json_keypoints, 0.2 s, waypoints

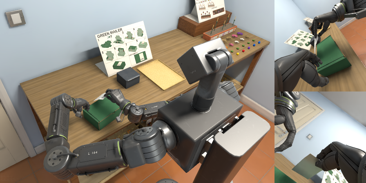R 541 93 964, 87 15 -47, 47 7 88, 0, tips 12 34 104, 20 42 105, 5 43 104, -8 34 48, -18 34 44. L 540 235 917, 4 -8 -100, -42 90 -9, 41, tips 12 -12 104, 18 -66 105, 3 -66 105, -10 -67 102, -23 -69 92. Base. Camera -204 517 1770, 56 -48 -67, -61 -79 5
{"right": {"points": [436.5, 75.5, 1020.7, 536.0, 92.3, 955.1, 545.4, 93.7, 972.7], "thumb": [12.5, 34.0, 104.1], "index": [20.1, 41.5, 105.2], "middle": [5.1, 43.4, 104.4], "ring": [-8.0, 34.4, 47.9], "little": [-18.0, 33.6, 43.7]}, "left": {"points": [534.9, 245.3, 1036.0, 526.8, 262.9, 913.7, 552.3, 207.7, 919.4], "thumb": [12.4, -12.5, 104.4], "index": [17.6, -66.4, 105.4], "middle": [3.1, -65.9, 105.3], "ring": [-10.1, -67.2, 102.2], "little": [-23.3, -69.0, 92.0]}, "base": [0.0, 0.0, 0.000]}

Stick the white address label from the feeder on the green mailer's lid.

{"right": {"points": [428.7, 79.5, 995.3, 529.3, 91.9, 930.3, 538.7, 91.6, 947.9], "thumb": [14.6, 47.9, 98.8], "index": [17.5, 33.4, 101.7], "middle": [4.6, 37.7, 101.5], "ring": [-8.1, 34.1, 48.4], "little": [-17.8, 33.7, 43.7]}, "left": {"points": [534.9, 245.6, 1036.0, 526.8, 263.1, 913.7, 552.2, 207.9, 919.3], "thumb": [12.5, -12.2, 104.4], "index": [17.6, -65.8, 105.4], "middle": [3.2, -66.1, 105.3], "ring": [-10.1, -67.1, 102.2], "little": [-23.4, -69.6, 92.0]}, "base": [0.1, 0.1, 0.000]}
